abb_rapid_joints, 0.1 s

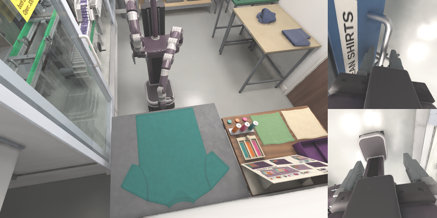R joints -2 -18 28 121 0 49 2, 301 -181 341, 0 0 -100, 0 -100 0, 94. L joints -25 90 2 38 -30 24 -40, 668 -40 28, 50 0 -86, -86 0 -50, 36. Torso joints 698. Base. Camera 1401 -147 1302, -52 8 -85, 17 99 -1
T_ROB_R: MoveAbsJ [-2.1,-18.1,27.9,121.1,0.0,49.1,2.1], vmax, fine, tool0;
T_ROB_R: g_MoveTo 94.0;
T_ROB_L: MoveAbsJ [-24.7,90.4,1.9,38.4,-30.2,24.2,-40.5], vmax, fine, tool0;
T_ROB_L: g_MoveTo 35.8;
Set_torso [697.8];
Set_base [0.0,0.0,0.0];

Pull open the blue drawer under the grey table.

T_ROB_L: MoveAbsJ [-24.7,90.8,1.7,38.1,-30.2,24.2,-40.5], vmax, fine, tool0;
Set_base [-0.2,-0.1,0.0];
